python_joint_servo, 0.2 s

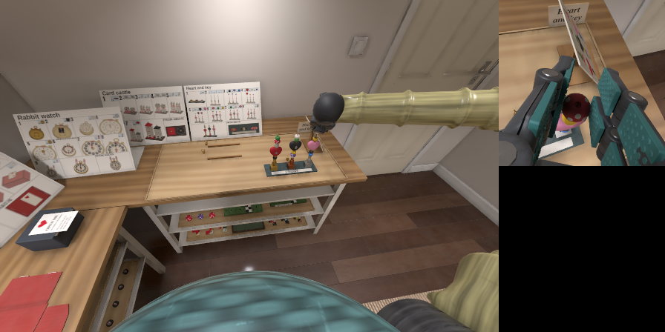R joints 130 62 50 127 53 77 99, 730 -374 247, 66 -35 -67, -49 -87 -3, 26. Torso joints 575. Base. Head -7 45. Camera 131 -11 651, 70 -9 -71, -12 -99 0
arm.servo_j([2.269, 1.080, 0.873, 2.208, 0.927, 1.351, 1.724])
arm.gripper.move(0.026)
torso.move(0.575)
base.move(0.000, 0.000, 0.000)
head.move(-0.123, 0.786)

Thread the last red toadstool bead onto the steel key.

arm.servo_j([2.254, 1.081, 0.864, 2.214, 0.904, 1.345, 1.741])
arm.gripper.move(0.020)
